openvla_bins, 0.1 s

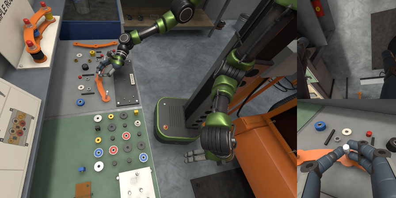R -275 -147 797, -82 56 8, -51 -79 34, 3, tips 0 -11 145, 12 9 146, -12 9 146. L 234 260 591, -15 59 79, 98 16 7, 126, tips 0 75 145, 12 -74 147, -12 -74 147. Base. Camera 702, 12 -52 -84

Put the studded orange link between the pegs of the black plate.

132 125 126 126 118 134 0 128 128 128 128 128 128 128 128 128 128 128 128 128 128 128 255 128 128 128 128 128 128 128 128 128 128 128 128
